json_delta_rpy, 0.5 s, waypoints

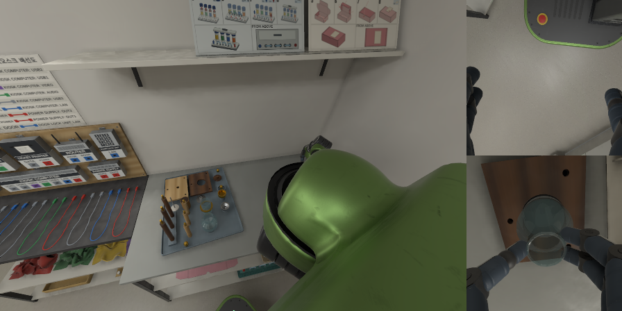R 246 -900 903, -2 2 -100, -72 69 3, 32, tips 0 -24 145, 12 25 146, -12 24 146. L 73 219 742, 13 0 -99, -99 0 -13, 126, tips 0 75 145, 12 -74 147, -12 -74 147. Base. Head -47 41. Camera 88 -65 1616, 52 -55 -65, -73 -68 0

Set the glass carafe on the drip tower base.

{"right": {"position": {"x": 1.0, "y": 0.9, "z": -0.3}, "grip": 0.13, "thumb": {"thumb_x": 0.0, "thumb_y": 12.0, "thumb_z": -3.0}, "index": {"index_x": 0.0, "index_y": -13.0, "index_z": -4.0}, "middle": {"middle_x": 0.0, "middle_y": -10.7, "middle_z": -2.9}}, "left": {"position": {"x": 0.0, "y": -0.1, "z": 0.0}, "rotation": {"roll": -0.1, "pitch": 0.0, "yaw": 0.0}}, "base": {"forward": -0.1, "left": 0.2, "turn_left": 0.0}}
